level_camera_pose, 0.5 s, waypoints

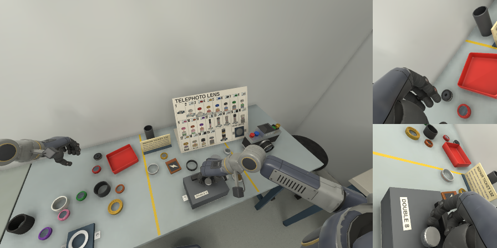R 91 610 271, 0 100 0, -96 0 29, 18, tips 5 24 125, 25 69 125, 7 45 69, -10 42 62, -22 41 56. L -444 510 321, 0 100 1, -6 1 -100, 31, tips 15 -24 124, 21 -69 125, 4 -70 125, -12 -70 122, -28 -72 110. Base. Camera 702, 0 71 71, 100 0 0
R523652318500600500404500529018t500500500i500500500m500500500r500500500l500500500 L389627330500600501494501400031t500500500i500500500m500500500r500500500l500500500 B500500500

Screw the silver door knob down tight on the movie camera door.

R523652318500600500404500529000t504522497i499478495m500500499l501500499 L389627330500600501494501400032t500501500i500499500m500499500
